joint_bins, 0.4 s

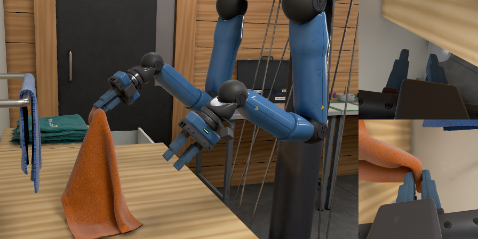R joints -19 4 122 -2 -71 -88, 576 -52 1120, 78 24 -58, 55 17 82, 13. L joints 11 -19 137 8 -76 -100, 441 257 1048, 68 0 -73, -73 0 -68, 29. Torso joints 787. Base. Camera 758 1178 1384, -33 -92 -23, -94 33 4

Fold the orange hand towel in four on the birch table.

146 134 157 124 104 130 19 128 128 128 128 128 128 80 128 128 128 128
